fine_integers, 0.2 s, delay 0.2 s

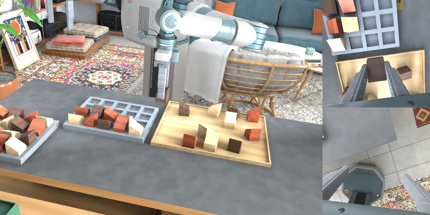R 514 -93 257, 0 0 -100, 0 -100 0, 128. L 506 480 130, -1 -1 -100, -89 -47 1, 39. Base. Camera 1329 1114 620, -70 -54 -47, -64 77 7
51397,-9283,25716,31388,-2,-22,12800,50552,47988,12968,26795,-16187,-77,3883,0,0,0

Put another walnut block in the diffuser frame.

51423,-9283,25672,31400,-6,-37,12800,58276,45474,10361,26874,-16387,45,2686,2,-18,-7
